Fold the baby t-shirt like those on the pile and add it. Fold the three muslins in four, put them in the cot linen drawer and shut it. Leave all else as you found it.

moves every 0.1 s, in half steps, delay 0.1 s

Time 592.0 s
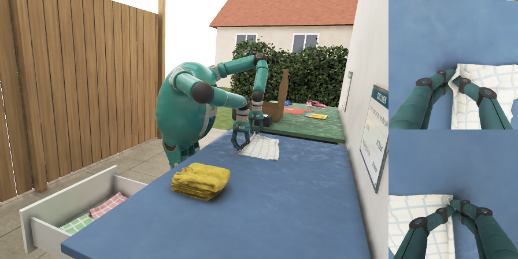C515 R561610580500600500409500543000t500494643i512502644m488503645e508533531 L598609656500600500590500457000t500507645i512497647m488498645e608496706

hold
hold
hold
R496500502t500515492i500491495m500488494 L496500502t500481489i500517491m500512493
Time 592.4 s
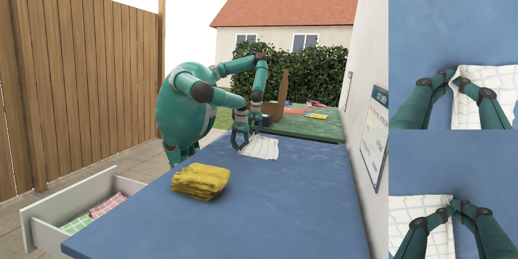C515 R561610580500600500410500543000t500494643i512502644m488503645e508532531 L597610656500600500590500457000t500507645i512497647m488498645e608496705

R493500503t500501498i500504500m500502499 L493500503t500496496i500502496m500498498
R490500502t500485501i500519502m500517501 L490500507t500513500i500484499m500482501
R492500502t500481502i500521502m500517501 L490500507t500520501i500483499m500480501
R493500503t500479503i500521502m500522502 L489500505498500501500t500521502i500477501m500478502
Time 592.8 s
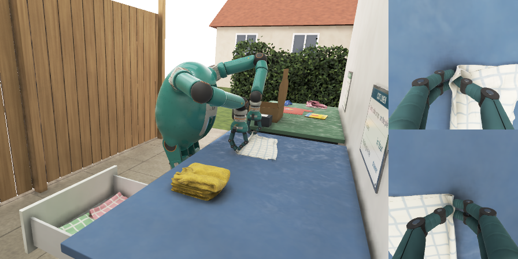C515 R559610581500600500409500543006t500487643i512511645m488510645e508532530 L595610657500600500590500457005t500512644i512491645m488489645e608496706

R494500505t500489502i500511501m500513501 L490500502t500511501i500486501m500488501
R492500506m500507501 L489500505i500493500
R491500504 L489500505i500498500m500499500
R493500503 L491500504t500499500
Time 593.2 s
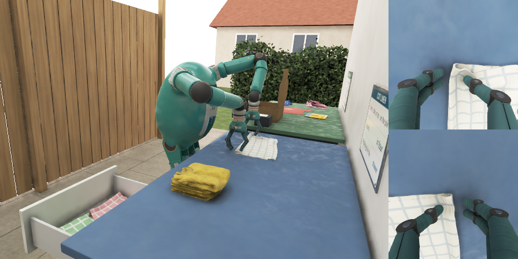C515 R557610582500600500409500542037t500472646i512526646m488526647e507532530 L593610658500600500590500457037t500528645i512474646m488474647e608495706

R493500503 L491500504
R491500504 L489500505
R491498504t500501500 L491498504e497494493
R495490503 L495490503
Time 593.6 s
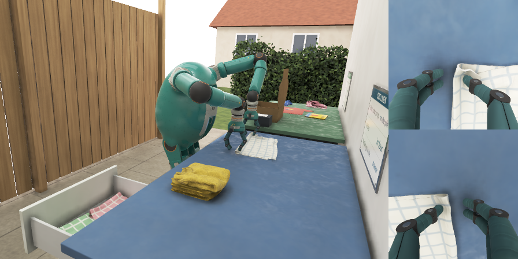C515 R555610583500600500409500543037t500472646i512526646m488526647e506532530 L591610659500600500590500457036t500527645i512474646m488474647e608495706

R500480500 L496480500
R500466500 L500468500
R500460500 L500462500
R500466500 L500466500
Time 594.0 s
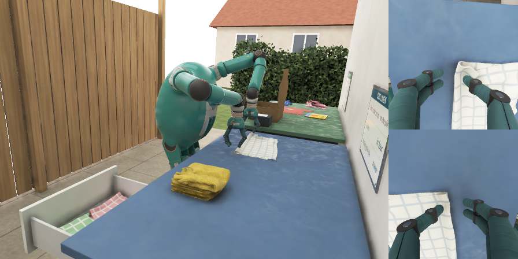C515 R555605583500600500410500543036t500473646i512526646m488526647e506530529 L590604659500600500590500457036t500527645i512474646m488474647e607492708

R500476500 L498474501
R500486500
L502496499
L502500499
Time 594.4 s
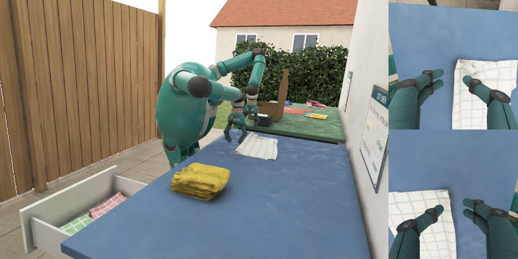C515 R555600583500600500410500543036t500473646i512526646m488526647e505527529 L590600659500600500590500457036t500527645i512474646m488474647e605488710

hold
R503500501
R519502498
R538502496
R556504492500498500500 L500500500
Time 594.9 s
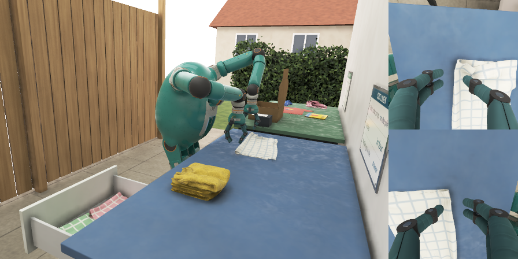C515 R558600582500600500409500543036t500473646i512526646m488526647e508528530 L590600659500600500590500457036t500527645i512474646m488474647e605488710

R567506488500496500500
R567510488500494500500
R561514489
R552522489499496498500
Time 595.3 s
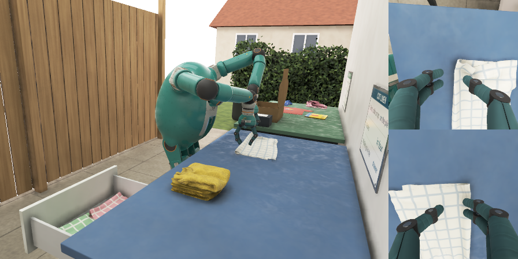C515 R572602580500600500408499540036t500473646i512526646m488526647e516531534 L590600659500600500590500457036t500527645i512474646m488474647e605488710

R548528489499494498500
R533532491
R519530493500496500500
R509526496
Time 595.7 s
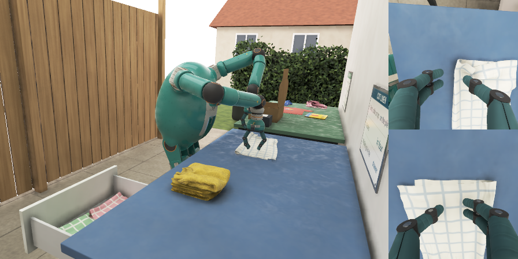C515 R580608578500600500407500537036t500473646i512526646m488526647e521534536 L590600659500600500590500457036t500527645i512474646m488474647e605488710

R502522499
R498516501
R500510500
hold
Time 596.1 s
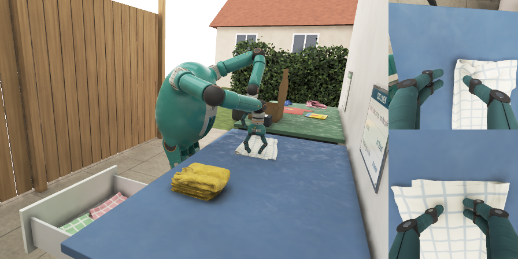C515 R581612578500600500407500536036t500473646i512526646m488526647e521536537 L590600659500600500590500457036t500527645i512474646m488474647e605488710

R500504500
Rm500499500
hold
Rt500499500
R496504500499502498500
R492502502499504498500
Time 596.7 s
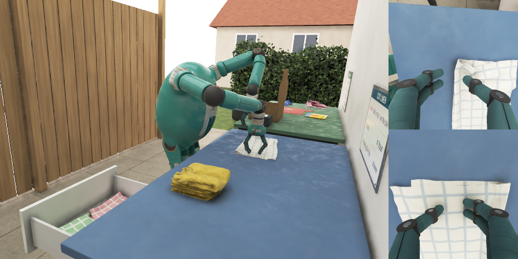C515 R581613578500600500407500536036t500473646i512526646m488526647e521537537 L590600659500600500590500457036t500527645i512474646m488474647e605488710

R486502502500506500500
R480502505500506500500m500501500
R478502506500506500500
R478502504500508500500
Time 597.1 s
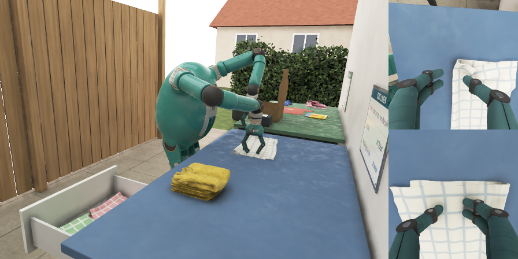C515 R578613579501600500408500539035t500472646i512525646m488525646e520537536 L590600659500600500590500457036t500527645i512474646m488474647e605488710

R478502504498508501500m500502500
R480502505498506501500t500501500i500502501
R484502503501504502500e494492496
R487502501501504502500m500502501
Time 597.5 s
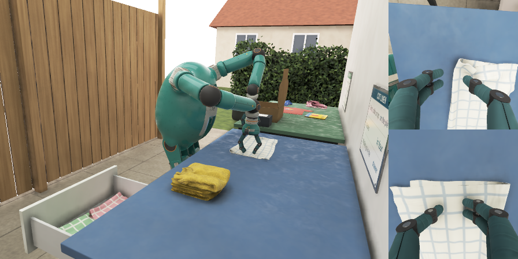C515 R574613579500600500410500544036t500473646i512525646m488526646e517536535 L590600659500600500590500457036t500527645i512474646m488474647e605488710

hold
R498502501m500500501
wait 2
R500494500t500491499i500511500m500510500
R499486498500502500500t500487500i500518500m500516500
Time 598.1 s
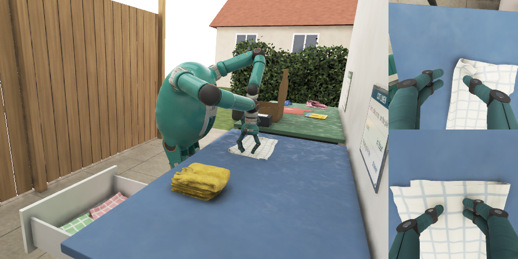C515 R573613580499600500411500545035t500473646i512526647m488525647e517535534 L590600659500600500590500457036t500527645i512474646m488474647e605488710

R500478496t500489500i500513500m500514500
R499476494500504500500i500505500m500506500
R493482486495506503500i500499500
R488490475490508507500m500499500
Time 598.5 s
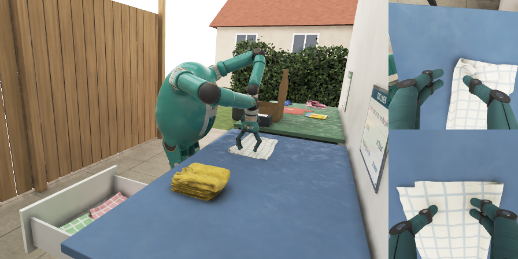C515 R573608578499600499412500548061t500461646i512540647m488539647e516532534 L590600659500600500590500457036t500527645i512474646m488474647e605488710

R485494467488510508500
R481498465488512508500
R485504472492508506500
R492510482497504504500
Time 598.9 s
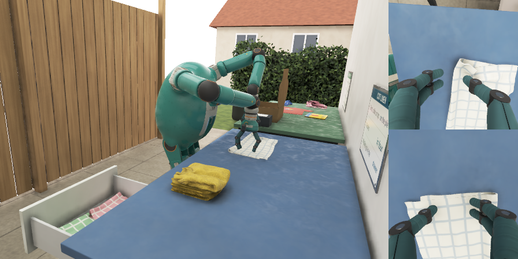C515 R569607571493599491416499554061t500461646i512539647m488539647e515531533 L590600659500600500590500457036t500527645i512474646m488474647e605488710

R496514491
R497514495
R499508498
hold
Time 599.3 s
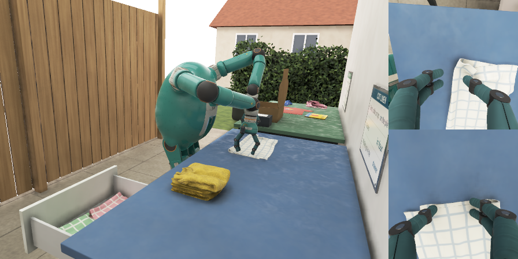C515 R568609569492599491416499555061t500461646i512539647m488539647e514532533 L590600659500600500590500457036t500527645i512474646m488474647e605488710

hold
R501508502501500502500
R501516502502500504500
R500518500502500504500
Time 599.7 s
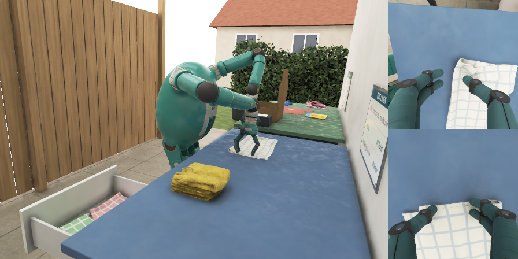C515 R568611569491599491416498555061t500461646i512539647m488539647e514532533 L590600659500600500590500457036t500527645i512474646m488474647e605488710

R500512500
R500508500
R500506500m500499500
hold
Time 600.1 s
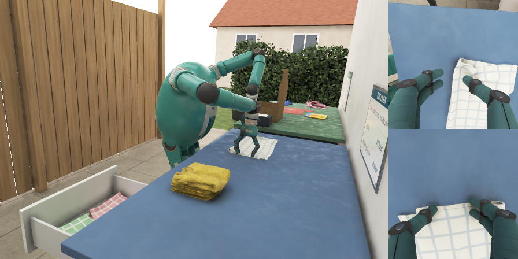C515 R568612569490599492416496555061t500461646i512539647m488539647e515534533 L590600659500600500590500457036t500527645i512474646m488474647e605488710

hold
R496506502t500495500i500504500m500503500
R495506503t500485500i500512500m500513500
R493506503t500476499i500519500m500523500
R493506503t500476498m500525499
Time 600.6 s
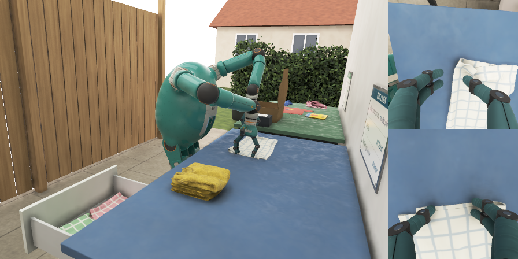C515 R567613570491599492416497555079t500451646i512549647m488547647e514534533 L590600659500600500590500457036t500527645i512474646m488474647e605488710

R495506503t500478497i500509499m500521498
R495504503t500485497m500514497
R495502503m500506498
R495502503t500498500m500494501
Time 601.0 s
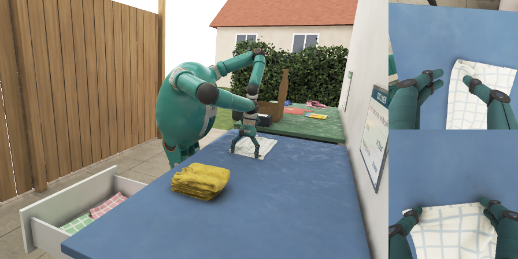C515 R566613571490599492416497555115t500430643i512557647m488568645e514534533 L590600659500600500590500457036t500527645i512474646m488474647e605488710

R495502503t500502501m500491502
R493500503t500512503i500497501m500493503
R494500505t500522504i500491501m500491503
R495502504t500529502i500485501m500485502
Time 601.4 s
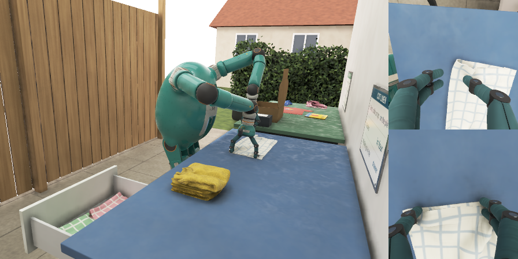C515 R565613572491599491416497555103t500437645i512555647m488561647e513534533 L590600659500600500590500457036t500527645i512474646m488474647e605488710

R493504503t500533500i500480500m500479502
Rt500524499i500486500m500484501
R494508501t500511499i500493499m500490500
Rt500500499i500500499m500494499
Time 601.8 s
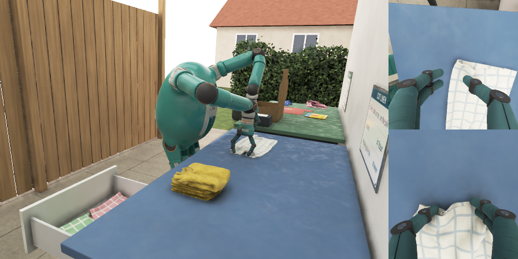C515 R564612572490599492416496555060t500466645i512538647m488549648e513534533 L590600659500600500590500457036t500527645i512474646m488474647e605488710

Rt500496500
Rt500503499i500494499m500489498
Rt500501500i500495499m500491499
Ri500496500
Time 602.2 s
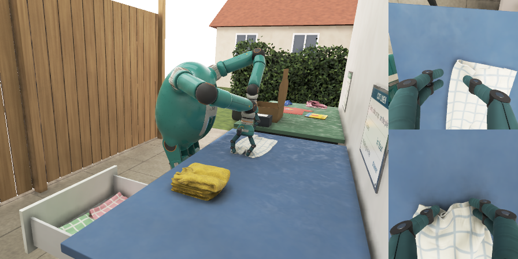C515 R564613572490599492416496555056t500466645i512535646m488543646e513534533 L590600659500600500590500457036t500527645i512474646m488474647e605488710

Ri500498500m500496500
hold
Rt500500501
R499502498m500497501
R499496498t500499501i500501501m500496501
R499484498t500497501i500502501
R500470500i500503500m500497500
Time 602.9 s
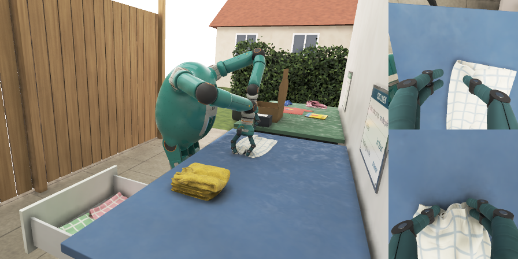C515 R564612572490599492416496555052t500466645i512532646m488538646e513534532 L590600659500600500590500457036t500527645i512474646m488474647e605488710

R496462497505496496500t500498500
R494456492510490489500i500501500
R492456488512490488500
R492466488510492489500
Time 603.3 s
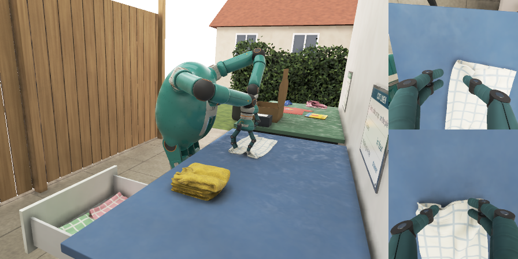C515 R563603571496600496414499551054t500464646i512535647m488535647e506527529 L590600659500600500590500457036t500527645i512474646m488474647e605488710

R494480492
R498492496502498499500
hold
hold
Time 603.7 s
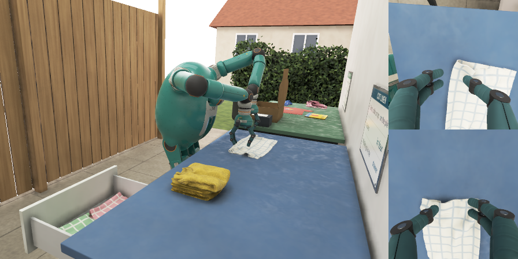C515 R562599570500600500412500548054t500464646i512535647m488535646e502526528 L590600659500600500590500457036t500527645i512474646m488474647e605488710

R499500503500502500500 L501500497t500501500i500499500m500499500
R500500509500508500500 L507498490500508500500t500509500i500491500m500491500
R500498518500514500500 L511496482500516500500
R500498529500522500500 L518494467502524499500
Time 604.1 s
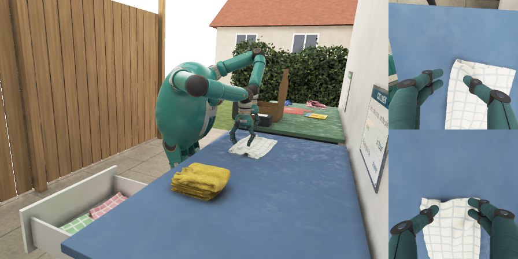C515 R562599570500600500414500551054t500464646i512535647m488535646e503526528 L591599658500600500589500455040t500529645i512472646m488472647e605488710

R500496538500530500500 L524494458502530499500
R501498539500532500500e525500506 L525494455500534500500
R501498539500532500500 L524494456500534500500
R501498539500532500500 L523494454500534500500
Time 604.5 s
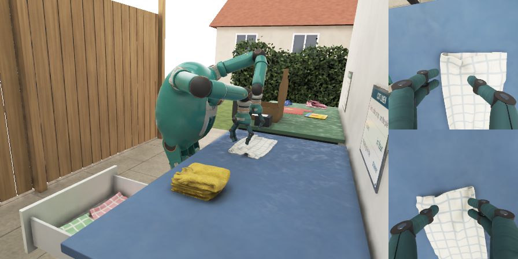C515 R562598578500600500426500567054t500464646i512535647m488535646e507526530 L595598650500600500577500437053t500536645i512465646m488465647e606490705

R503498539502534499500 L521494455500536500500
R504500538502534499500 L517496457500536500500
R504500538500532500500 L515498457502534499500
R507498539500532500500 L515498457502534499500
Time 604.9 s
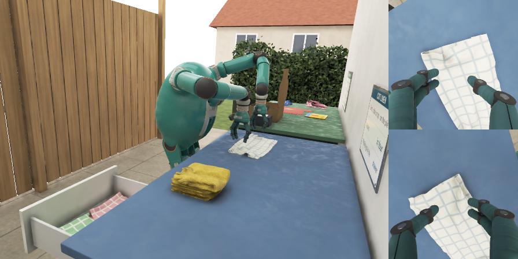C515 R563598586500600500445500584054t500464646i512535647m488535646e513528532 L600597640500600500558500418053t500536645i512465646m488465647e607493700

R510500535500532500500 L514500458500534500500
R512500534500532500500 L510500460500534500500
R512500534500534500500 L508500461500534500500e495512469
R514500535500534500500 L505500458500534500500
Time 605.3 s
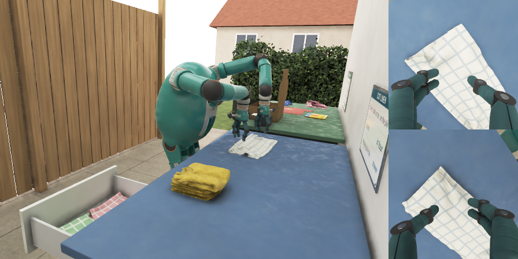C515 R565598594500600500467500594054t500464646i512535647m488535646e520531535 L603597631500600500535500406053t500536645i512465646m488465647e607498694

R516502534500534500500 L503502459500534500500
R516504534503534501500 L503504459500534500500
R517502536502534499500 L503502454500536500500
R518502538500532500500 L501504455502536499500
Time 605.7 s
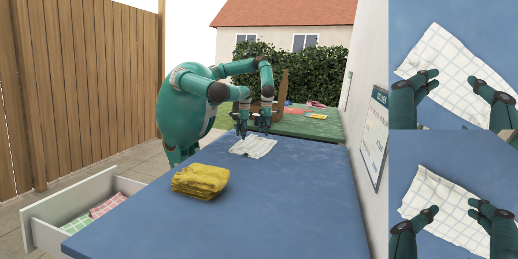C515 R569598603500600500496500600054t500464646i512535647m488535646e529534541 L604597621499600500506500400053t500536645i512465646m488465647e605503685

R518504538500532500500 L499504456502534499500
R517506536500534500500 L499504456499534498500
R516506534500534500500 L497508460499534498500
R514508531500534500500 L496510464500534500500
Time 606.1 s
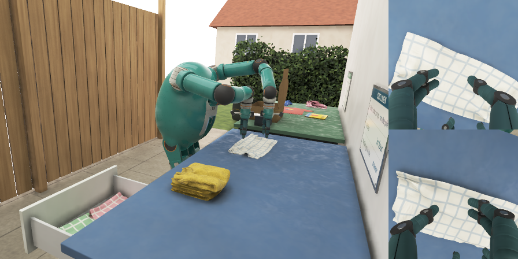C515 R572599610500600500518500598054t500464646i512535647m488535646e534536546 L604598612500600500482500402053t500536645i512465646m488465647e603506679

R515510528500534500500 L495510467500534500500
R514512525500532500500 L493512470500534500500
R510514522502530499500 L492516477500532500500
R507522514502524499500 L493522486500524500500
